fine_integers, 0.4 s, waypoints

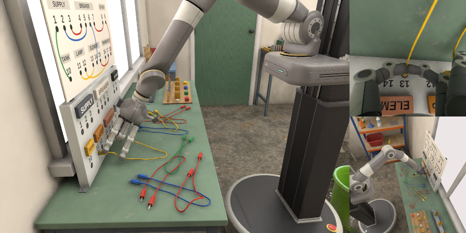R 801 137 42, 54 5 -84, -2 100 4, 0, tips 0 -13 155, 30 111 168, 0 8 156, -30 114 166. Camera 623 925 479, -5 -91 -41, -100 8 -4
80055,13717,4224,-138,25649,594,0,0,-1334,15511,3034,11107,16807,0,763,15553,-3034,11448,16570

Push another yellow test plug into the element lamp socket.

80203,13623,4684,-156,25611,541,2487,0,-2429,15774,3034,12515,15702,0,2441,16117,-3034,12145,16014
